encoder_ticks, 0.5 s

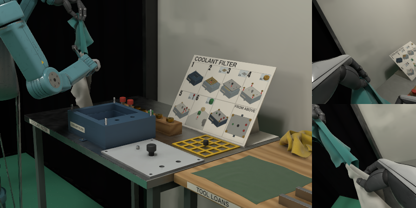R joints 22 12 -33 90 64 -33 32, 489 52 195, -6 95 -32, 100 7 2, 0, tips 26 47 121, 22 61 126, 5 56 123. L joints 50 26 -30 125 34 -83 46, 505 80 412, 32 -41 -85, -89 17 -42, 0, tips 5 -41 123, 20 -40 121, 5 -55 127. Torso joints 418. Base. Camera -447 -1663 511, 60 76 -24, 79 -62 0
2294,2181,1674,3075,2777,1676,2415,0,26,47,121,22,61,126,5,56,123,2622,2343,1709,3469,2440,1108,2569,0,5,-41,123,20,-40,121,5,-55,127,418,0,0,2048

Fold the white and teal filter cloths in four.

2289,2183,1671,3064,2772,1672,2412,0,18,62,114,20,41,118,5,53,122,2645,2343,1718,3470,2454,1091,2569,0,18,-69,111,20,-34,116,5,-43,120,418,0,0,2048
